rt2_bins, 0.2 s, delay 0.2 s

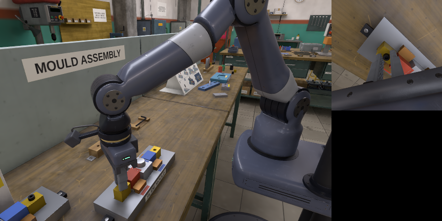R 401 415 73, 0 0 -100, 86 -52 0, 16. Base. Camera 147 692 423, 40 -82 -41, -90 -44 1

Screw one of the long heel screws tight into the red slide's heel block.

0 128 128 128 128 128 44 240 128 128 128
